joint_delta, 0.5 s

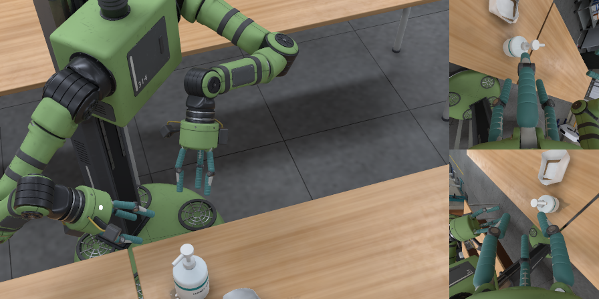R joints -21 53 65 128 -73 100 5, 326 -363 316, 50 51 -70, 37 -86 -36, 54. L joints 70 3 -74 117 -125 79 -55, 351 -192 251, 21 -61 -77, 25 -72 64, 56. Torso joints 686. Camera 846 -883 1354, -34 56 -76, 88 48 -3

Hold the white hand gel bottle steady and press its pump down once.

done
